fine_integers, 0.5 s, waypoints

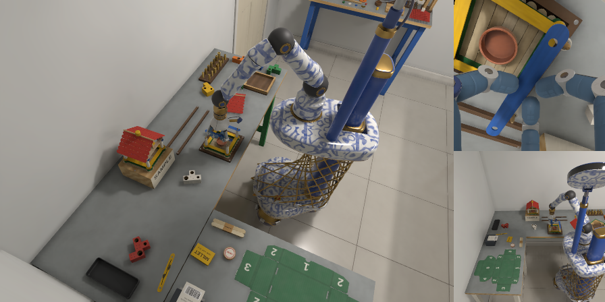R 460 208 113, -1 1 -100, 25 97 0, 17, tips 0 -20 133, 12 8 132, -12 8 132. Base. Camera 296 1075 1183, 9 -59 -80, -98 -18 3
46006,20752,11317,-3959,-31097,-91,1688,0,-2009,13313,1198,844,13175,-1187,847,13198,0,0,0

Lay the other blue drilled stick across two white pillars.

46573,22742,10239,-3952,-31098,-83,195,0,-1739,13134,1149,639,13106,-1230,685,13147,-8,8,0
